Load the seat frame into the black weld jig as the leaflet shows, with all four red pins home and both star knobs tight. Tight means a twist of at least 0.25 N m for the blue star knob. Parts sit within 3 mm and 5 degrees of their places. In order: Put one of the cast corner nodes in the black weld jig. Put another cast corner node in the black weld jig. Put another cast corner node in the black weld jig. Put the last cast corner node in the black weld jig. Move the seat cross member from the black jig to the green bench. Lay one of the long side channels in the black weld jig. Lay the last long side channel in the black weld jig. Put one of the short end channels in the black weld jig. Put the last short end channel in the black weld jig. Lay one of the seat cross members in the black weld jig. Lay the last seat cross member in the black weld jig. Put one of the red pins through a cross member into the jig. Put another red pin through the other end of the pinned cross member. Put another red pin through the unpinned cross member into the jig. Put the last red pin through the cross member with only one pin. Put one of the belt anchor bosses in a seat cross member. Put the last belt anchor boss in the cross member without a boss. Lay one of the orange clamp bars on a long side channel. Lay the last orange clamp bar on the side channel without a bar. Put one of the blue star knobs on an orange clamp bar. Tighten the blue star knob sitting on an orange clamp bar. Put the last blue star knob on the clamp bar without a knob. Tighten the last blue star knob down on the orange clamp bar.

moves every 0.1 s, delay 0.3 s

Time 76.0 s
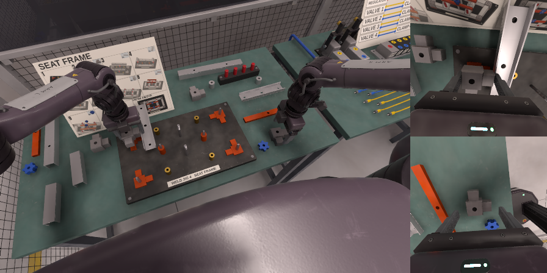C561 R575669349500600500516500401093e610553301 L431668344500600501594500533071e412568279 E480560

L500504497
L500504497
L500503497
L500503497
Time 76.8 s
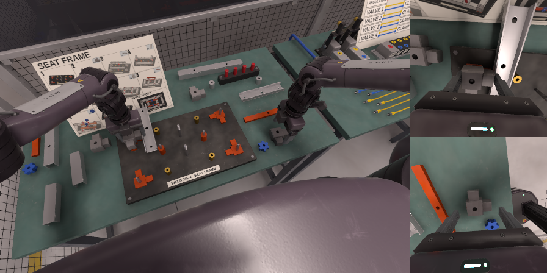C561 R575669349500600500516500401093e610553301 L431673344500600501594500533071e414571279 E480560

L500502497
hold
hold
hold
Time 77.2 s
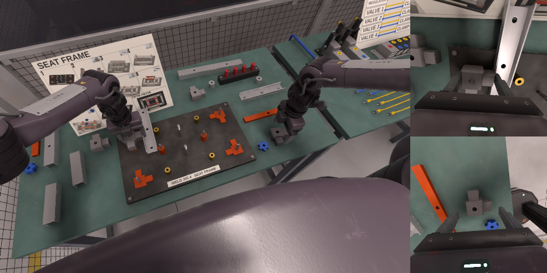C560 R575669349500600500516500401093e610554301 L431674345500600501594500533071e415572279 E480560

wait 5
L500499498
hold
hold
hold
R499506498 L499499498500500500513
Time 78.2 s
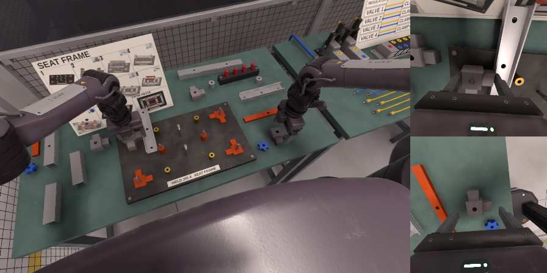C560 R575669349500600500516500401093e610553301 L431674345500600501594500533071e415572279 E480560

R498513497
R498519497
R499522498e491513508
R499519498
